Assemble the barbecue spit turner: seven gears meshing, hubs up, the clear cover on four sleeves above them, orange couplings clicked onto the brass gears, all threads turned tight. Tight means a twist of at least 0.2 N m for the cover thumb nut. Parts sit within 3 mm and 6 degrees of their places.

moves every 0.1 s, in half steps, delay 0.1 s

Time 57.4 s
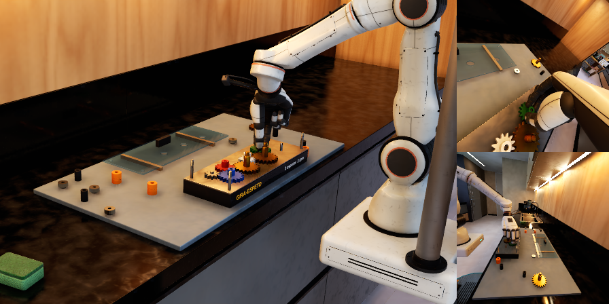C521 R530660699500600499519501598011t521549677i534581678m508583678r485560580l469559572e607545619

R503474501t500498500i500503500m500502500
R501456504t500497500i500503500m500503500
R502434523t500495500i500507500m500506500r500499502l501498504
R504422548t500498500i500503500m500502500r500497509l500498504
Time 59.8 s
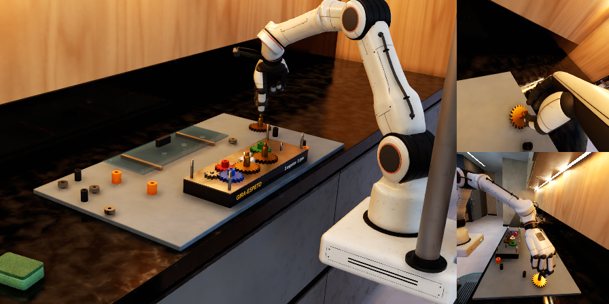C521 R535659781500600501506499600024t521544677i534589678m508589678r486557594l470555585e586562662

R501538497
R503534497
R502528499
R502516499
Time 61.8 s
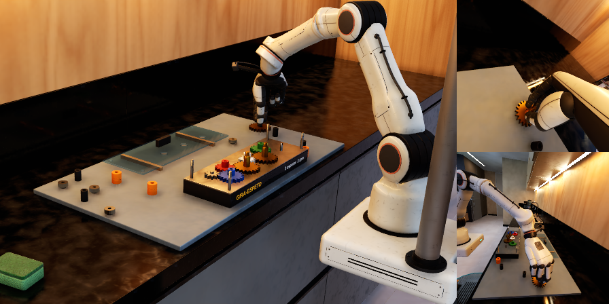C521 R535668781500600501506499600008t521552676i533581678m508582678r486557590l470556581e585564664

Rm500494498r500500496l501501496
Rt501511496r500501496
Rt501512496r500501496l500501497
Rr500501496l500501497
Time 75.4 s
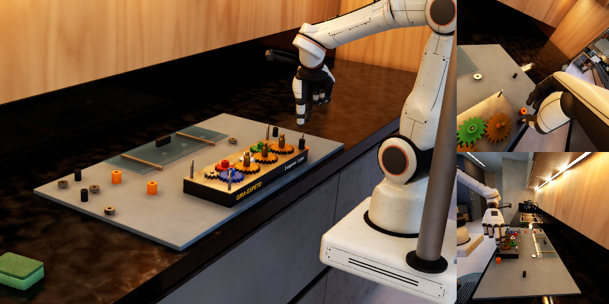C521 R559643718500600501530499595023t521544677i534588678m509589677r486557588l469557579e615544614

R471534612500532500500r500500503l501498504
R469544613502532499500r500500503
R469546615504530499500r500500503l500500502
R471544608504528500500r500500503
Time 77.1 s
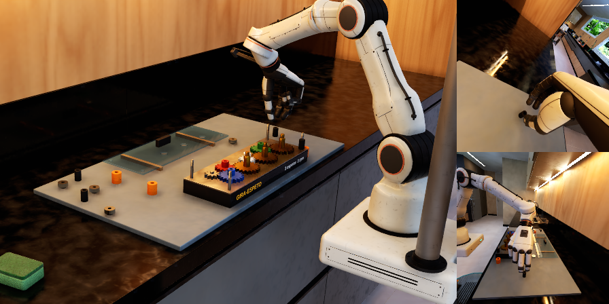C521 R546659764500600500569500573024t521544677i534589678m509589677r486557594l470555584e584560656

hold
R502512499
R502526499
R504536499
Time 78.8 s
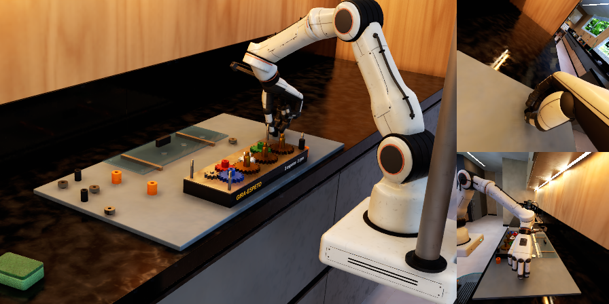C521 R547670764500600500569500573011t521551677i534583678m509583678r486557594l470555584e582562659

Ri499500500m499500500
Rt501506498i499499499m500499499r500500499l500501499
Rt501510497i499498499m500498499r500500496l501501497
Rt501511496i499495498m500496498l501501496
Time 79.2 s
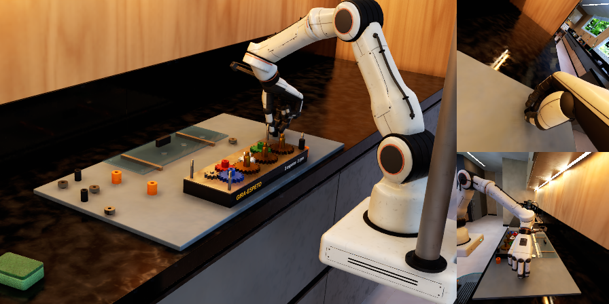C521 R546670764500600500569500573009t521552677i534583678m509583678r486557593l469556584e582562659

Rr500500496l501501496
Ri499494498r500500496l501501496
Rr500500496
Rt501509498r499501496l500501497
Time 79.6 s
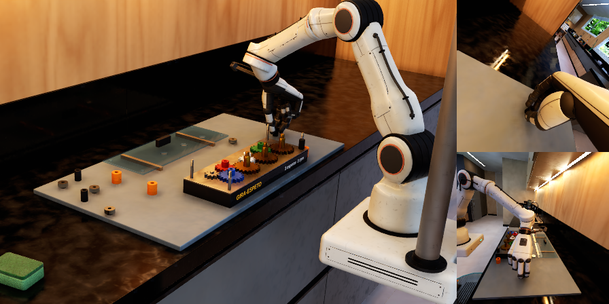C521 R547670764500600500569500573007t521554676i534583678m509582677r486557588l470557579e582562659

R502496499r499501496l500501497
R501482497
R500462494r500501496l500501497
R497440480500494500500
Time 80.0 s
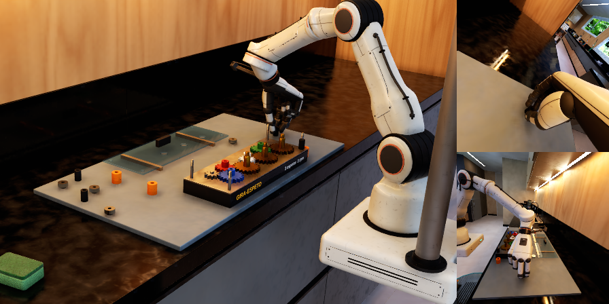C521 R547668764500600500569500573007t521554677i534583678m509582677r486558583l470558575e583561658

R491432461499484498500
R485434433500460500500r500502498l500501498
R481448411500438500500
R480452398500430500500
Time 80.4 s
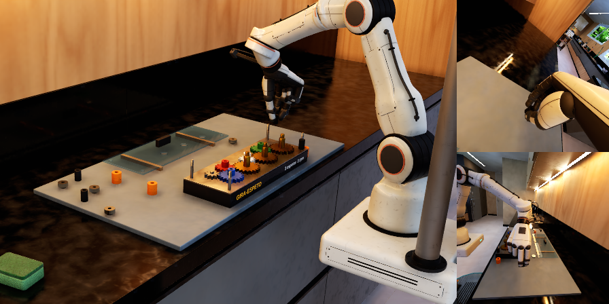C521 R544655754500600501551499586007t521554677i534583678m509582677r486559580l469559573e592551642

R476454394500430500500r499502499
R476458400498436501500
R483466418498448501500
R488476442496462501500
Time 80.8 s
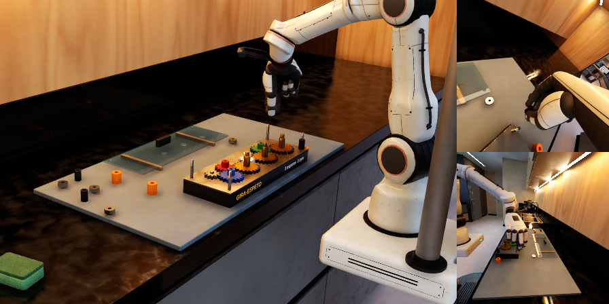C521 R539645732501600502505498600007t521554677i534583678m509582677r486561579l469560572e606545623

R491484461496474501500
R495492482
R500496494498496501500
hold
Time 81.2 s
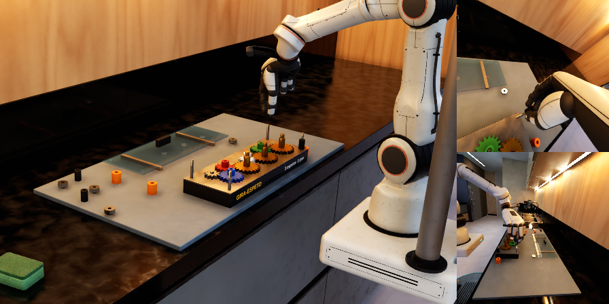C521 R537642725501600501489499599007t521554677i534583678m509582677r486561579l469560572e610544619

hold
R499512498499500503500
R500524496497500503500
R501526497
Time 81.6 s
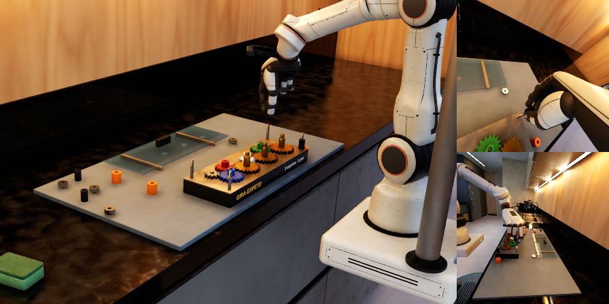C521 R537644725500600500489500599007t521554677i534583678m509582677r486561579l469560572e610545619

R503518501
R503516501
R502520499
R502534499
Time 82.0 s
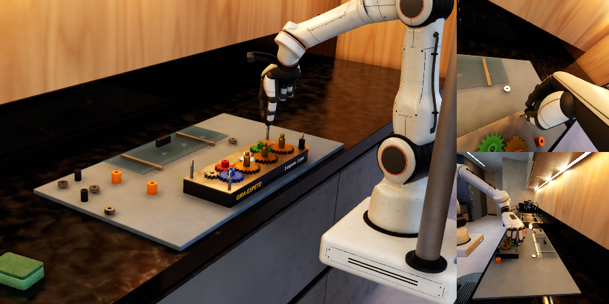C521 R537649725499600499489500599007t521554677i534583678m509582677r486561579l469560572e609545620

R502548499
R502548499
R500538500
R500522500
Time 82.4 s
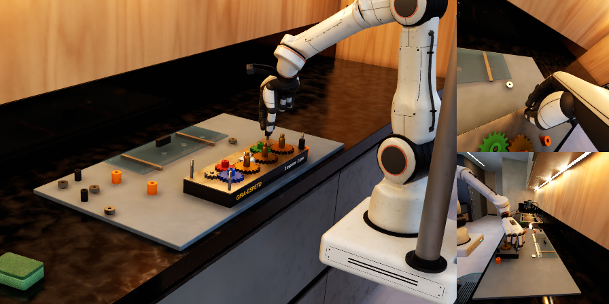C521 R537658725499600499489501599007t521554677i534583678m509582677r486561579l469560572e606545624

R502506499503500501500
hold
hold
R500502500t500507498i499496499m500498500
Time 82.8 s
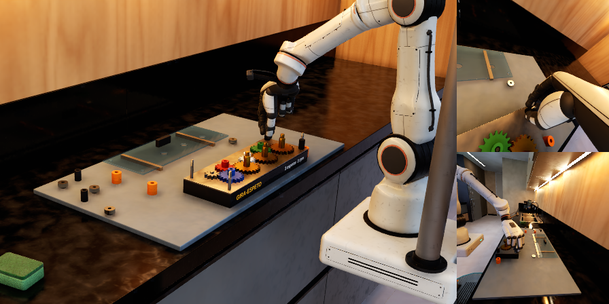C521 R537660725499600500489499599007t521553677i534583678m509582677r486561579l469560572e606545624

Rt500502500i500499500m500499500
R502500499t500499500i500501500m500501500
R502492499t500499500i500501500
R502478499t500498500i500502500m500502500
R499458498t500498500i500503500m500503500
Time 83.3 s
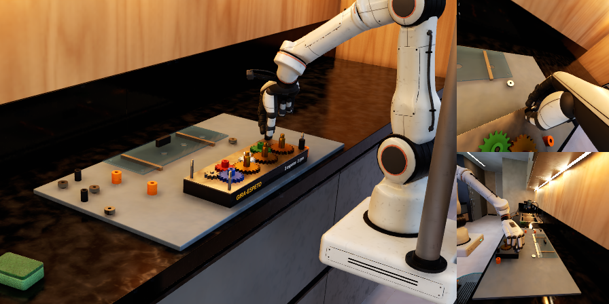C521 R537658725499600500489500599011t521551677i534584678m509583677r486561579l469560572e606545623

R492430495t500493500i500506500m500507500r500499502l500499502
R476412488500498500500
R443424470499490498500i500502500m500503501r500497508l501497507
R410450451497480499500t501498500r500498505l502497509
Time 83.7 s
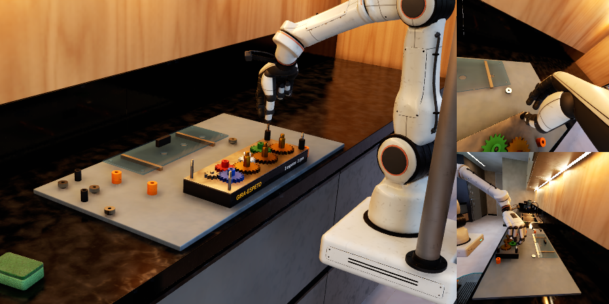C521 R531642722499600501486499599023t521545677i534590678m509590677r486559582l468558575e610544619

R389484440497476499500r500496506l501498507
R382508439498476501500r500499507l500501504
R382520439498476501500l500500503
R382520439499476503500r500501505
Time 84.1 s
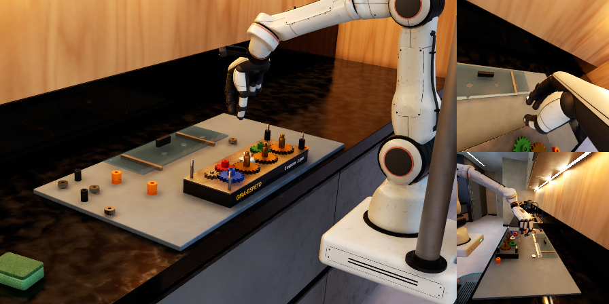C521 R507642709500600500469500595023t521544677i534589678m509589678r486557592l469557583e603545623

R381522437499476503500
R380522435499476503500l501499501
R380520435499476503500
R380520435499476503500
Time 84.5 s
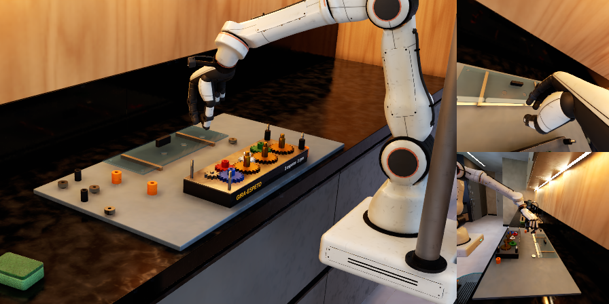C521 R481646696501600500453500588023t521544677i534589678m509589678r486557594l470555585e590548627

R381520437499476503500
R384520438500478504500
R384520438500478504500
R383520436499476503500
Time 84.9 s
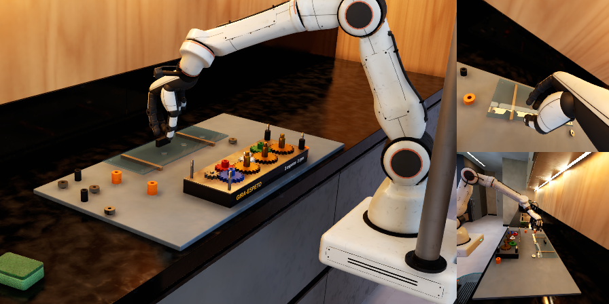C521 R456651682501600500439500579023t521544677i534589678m509589678r486557594l470555585e573555628

R381518437499476503500
R384518438500476504500
R381518437500476504500
R384520440500478504500
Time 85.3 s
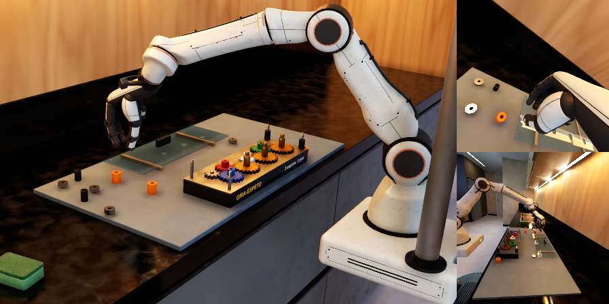C521 R430655668502600500426501567023t521544677i534589678m509589678r486557594l470555585e556566628

R393518445500480504500
R410514451500482504500
R432510462498486505500
R455506477498490505500
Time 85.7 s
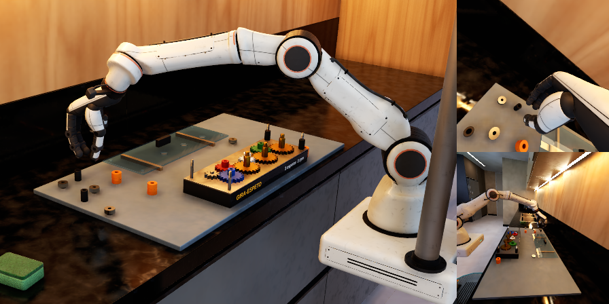C521 R410659658502600500418501557023t522544677i534589678m509589678r486557594l470555585e541582627

R479502491
hold
hold
R502498499501500502500
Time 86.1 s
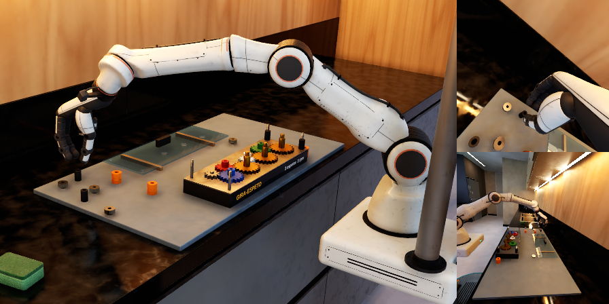C521 R407659656500600500417500555023t522544677i534589678m509589678r486557594l470555585e540584627

hold
hold
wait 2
R503496503
hold
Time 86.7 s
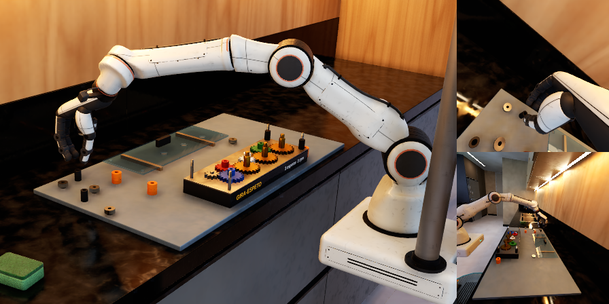C521 R407659656500600500417500555023t522544677i534589678m509589678r486557594l470555585e540584627

hold
hold
R505510502
R505524502
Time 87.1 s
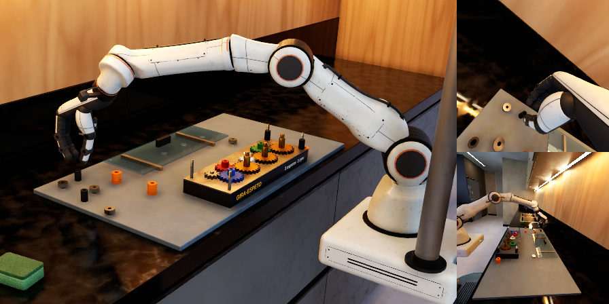C521 R407659657500600500417500555023t522544677i534589678m509589678r486557594l470555585e540584627

R503536503
R503538501
R503534501
R504526500
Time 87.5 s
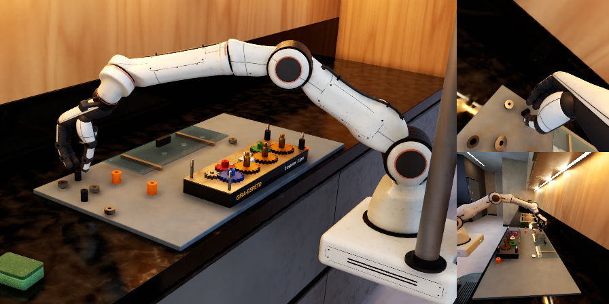C521 R407668657500600500417500555023t522544677i534589678m509589678r486557594l470555585e539585627

R504514500
hold
hold
Rt500504500i499497500m500497500
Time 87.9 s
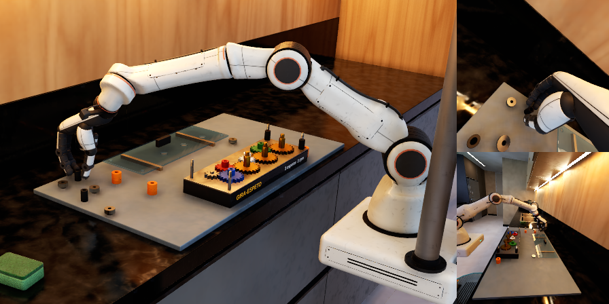C521 R407670657500600500417500555023t522544677i534589678m509589678r486557594l470555585e538586627

Rt500506500i499495500m500494500
Ri500495500
Rt500506500i500495500m500494500
Rt500505500i500495500m500494500
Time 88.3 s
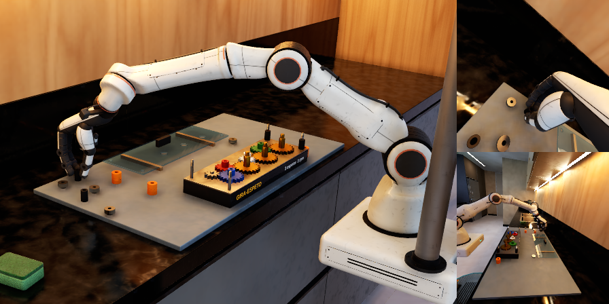C521 R407670657500600500417500555012t522550677i534584678m509583678r486557594l470555585e539586627

Rt500501500i500494500m500494500
Rt500503499i500498499m500499499
Rt500507497i499498498m500499498r500500499l500500499
Rt501513496i499498498m500498498r500500496l501500496
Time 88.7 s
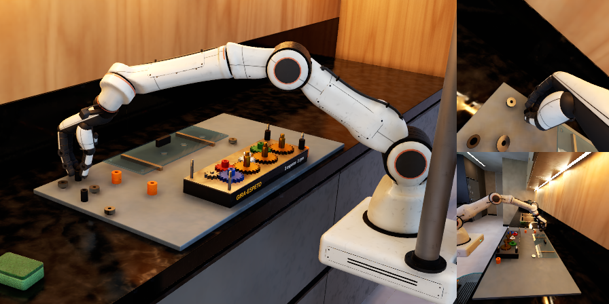C521 R407670657500600500417500555009t521551677i534582678m509580678r486557594l470555585e538586627

Rt501512496i499495498m500496498
Rt501510497m500495498r500500496l501501496
Rr500500496l501501496
Rr500500496
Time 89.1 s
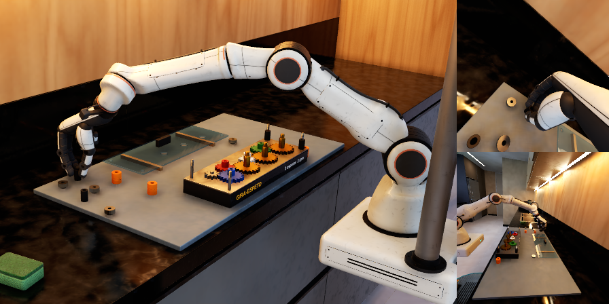C521 R407670657500600500417500555007t522553676i534583678m509580678r486557588l470556579e539586627

Rr500501496l501501497
Rt500506499i499495499m500497499r500501496l500501497
R503496501r500501496l500501497
R504480500r499501496l500501497
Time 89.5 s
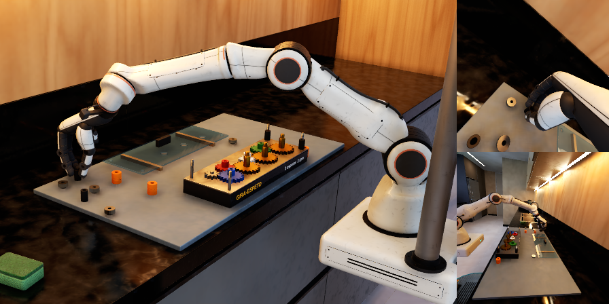C521 R407670657500600500417500555008t521552677i534582678m509580678r486557584l470558575e538586627

R512464498l500501498
R536452494500508500500t501508497m500496498r499502498l500501498
R565450490500518500500
R593454485500524500500r500502499l500501499
